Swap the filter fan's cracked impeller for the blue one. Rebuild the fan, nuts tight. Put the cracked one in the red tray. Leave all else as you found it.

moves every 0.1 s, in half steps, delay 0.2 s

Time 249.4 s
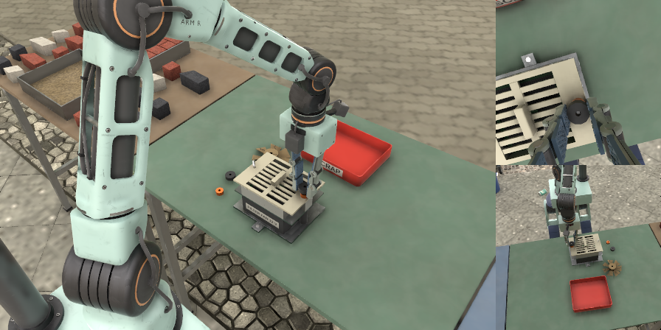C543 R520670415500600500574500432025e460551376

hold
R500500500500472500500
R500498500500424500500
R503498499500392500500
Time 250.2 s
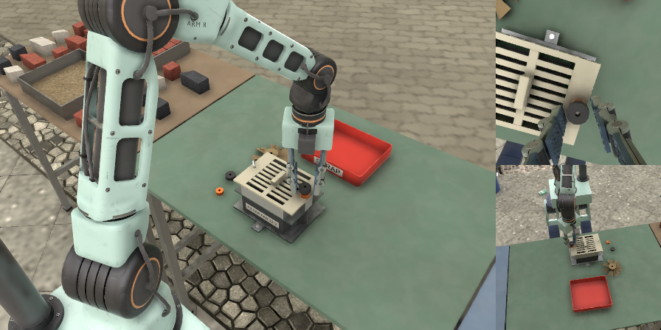C543 R520669415500600499600500495036e463550373

R500500500500380500500
R498500499500380500500
R500500500500380500500
R501500498500380500500
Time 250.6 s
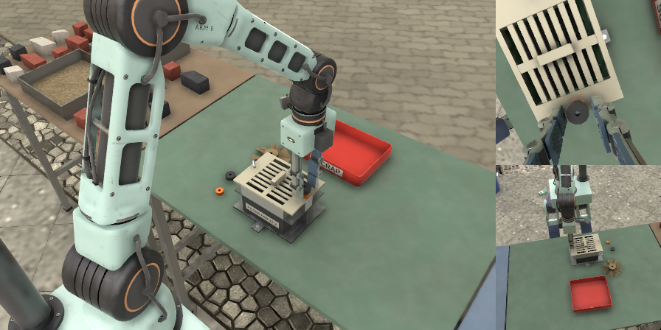C543 R520669415500600500566500575036e466549369

R500502500500380500500
R500502500500380500500
R500500500500380500500
R500500500499382502500
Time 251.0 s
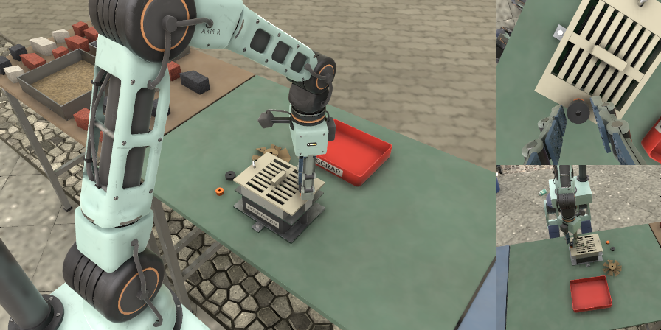C543 R520669415501600500482500598036e468549366

R500500500499380502500
R500500500502380501500
R500500500502382501500
R500500500500380500500
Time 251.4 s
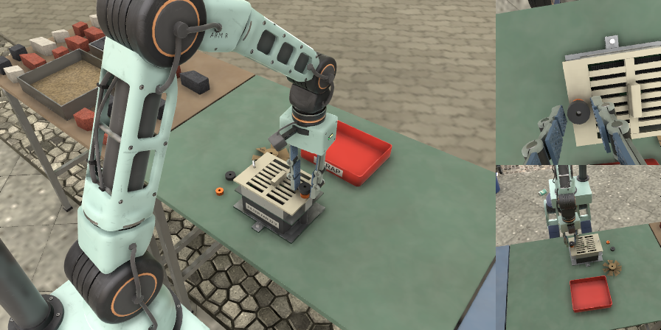C543 R520669415500600500412500547036e471549364

R500500500500380500500
R501500498500380500500
R501500498500382500500
R500500500502380501500
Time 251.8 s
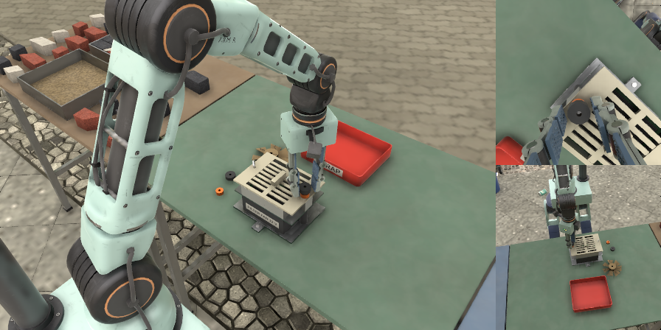C543 R520669416500600500408500460036e474549361

R500500500502380501500
R500500500502380501500
R500500500500380500500
R500500500501380498500
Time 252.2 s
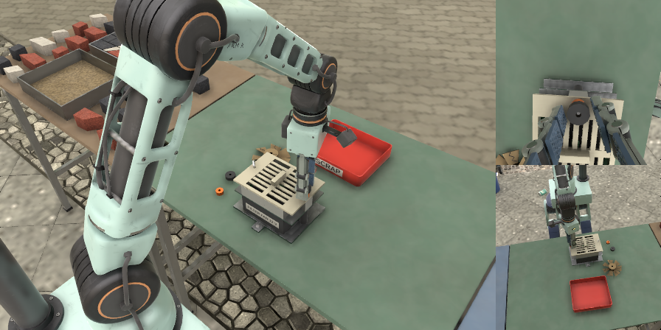C543 R520669415500600500474500404036e477550358

R500500500502382501500
R500500500502408501500
R500500500500456500500
R497500501500488500500
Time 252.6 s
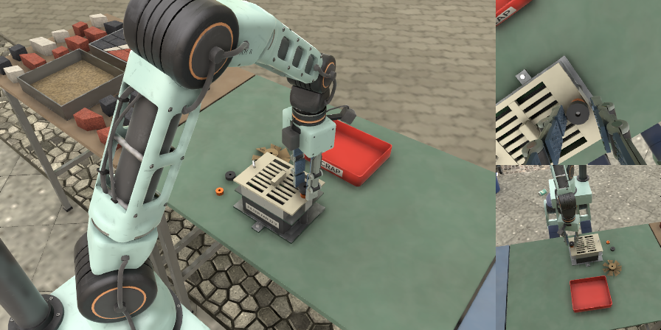C543 R520669415500600500559500419036e481550355

R500500500
hold
R501500498500502500481
R500500500
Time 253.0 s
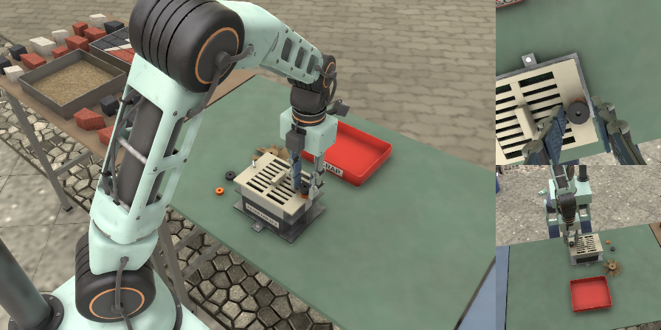C543 R520669415500600500574500433036e481550354

R500500500500500500500
hold
hold
hold
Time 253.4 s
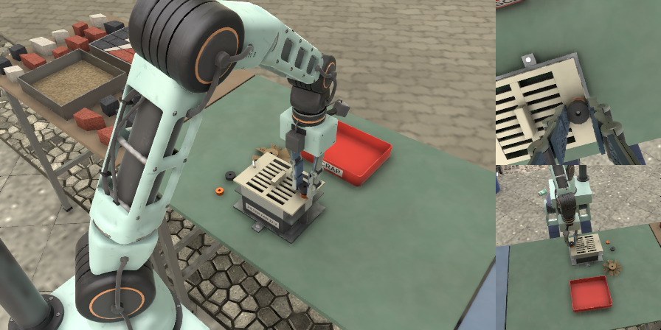C543 R520669415500600500574500433026e481550354

R503500499500528500500
R503500499500574500500
R502500501498608499500
R502500501498620499500
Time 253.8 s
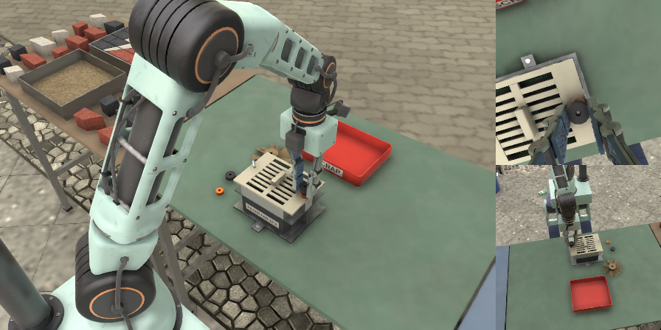C543 R520669415500600500568500427025e481550355

R503500499498620499500
R503500499498620499500
R503500499498622499500
R503500499498620499500
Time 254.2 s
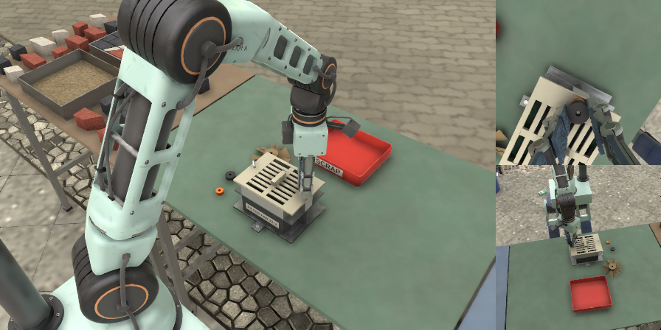C543 R520669415499600500492500400025e478550358

R503500499498620499500
R501500498498620499500
R501500498500622500500
R501500498499620502500
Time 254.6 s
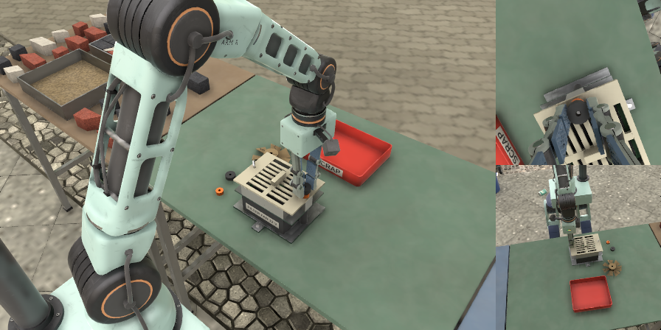C543 R520670415500600500417500444025e474549361

R501500498499620502500
R501500498497620501500
R500500500498620499500
R500500500500620500500
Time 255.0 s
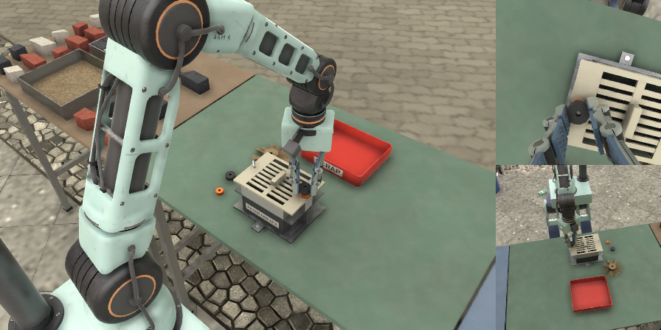C543 R520670415500600501405500531025e472549363

R500500500500620500500
R500500500500620500500
R500500500500620500500
R500498500500620500500
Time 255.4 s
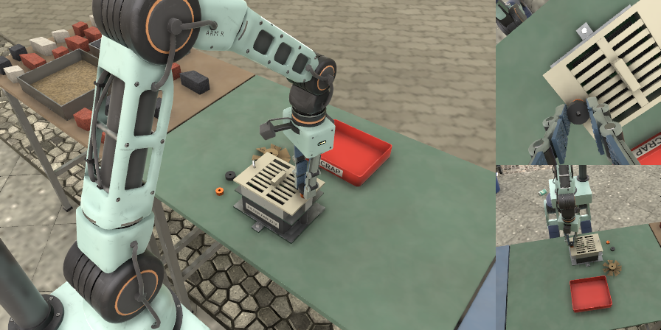C543 R520670415500600500465500594025e469549366

R500498500498620499500
R500498500500620500500
R500498500500620500500
R500498500500618500500
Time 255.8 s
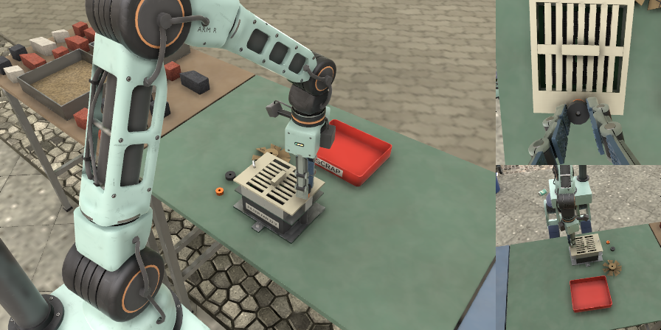C543 R520670415500600500551500586025e466549369

R499498502500620500500
R501498503500620500500
R501498503500618500500
R501498503500620500500
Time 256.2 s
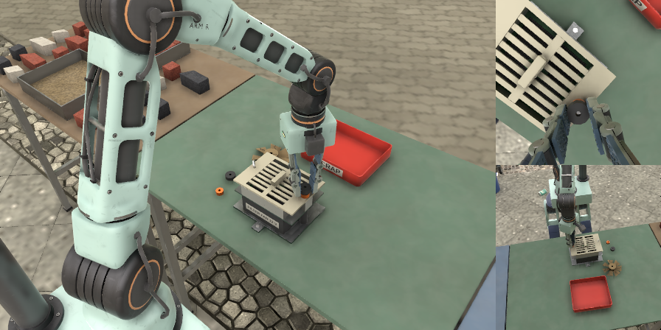C543 R520670415500600500599500513025e463550372

R501498503500594500500
R501498503500546500500
hold
hold
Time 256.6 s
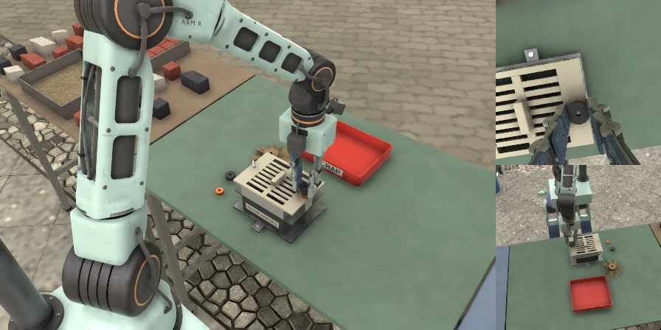C543 R520670415500600500577500436025e460551376

R501498503500498500510
hold
hold
hold
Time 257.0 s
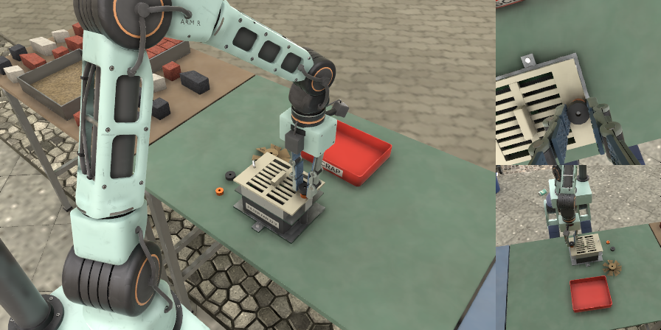C543 R520670415500600500573500432027e460551376

R501500498500492500500
R501500498500450500500
R500500500500406500500
R500500500500386500500
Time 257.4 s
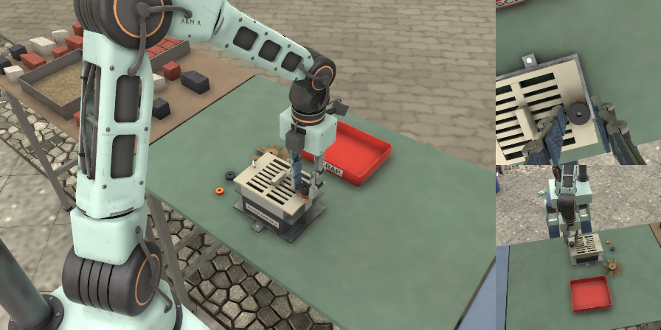C543 R520670415500600500575500434035e460551376

R500500500500382500500
R498502499500380500500
R498502499499380502500
R501500498499380502500
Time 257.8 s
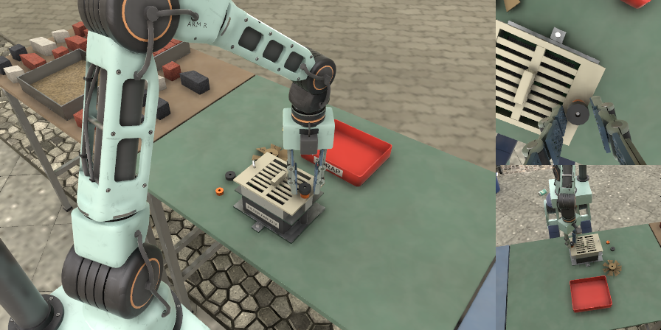C543 R521670415500600500600500507035e463550372

R500498500502382501500
R500500500502382501500
R500500500500380500500
R500500500500380500500
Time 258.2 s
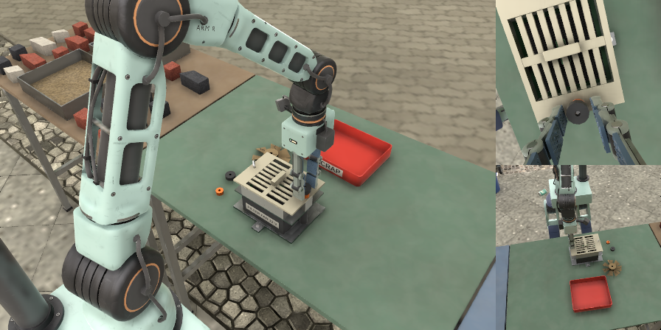C543 R520670415500600500557500582035e466549369

R500500500500378500500
R501500498500380500500
R500500500500382500500
R500500500502382501500
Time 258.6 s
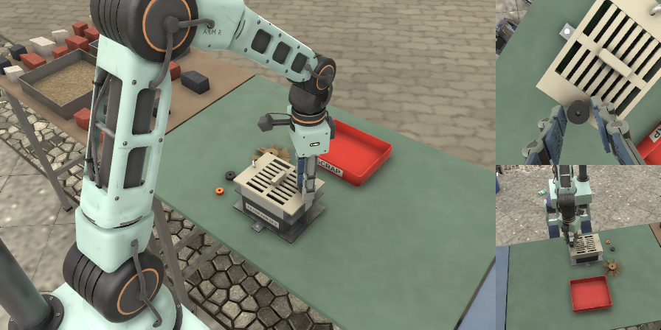C543 R520670415500600500470500596035e469549366

R500500500500380500500
R500500500500380500500
R500502500500380500500
R501502498500382500500
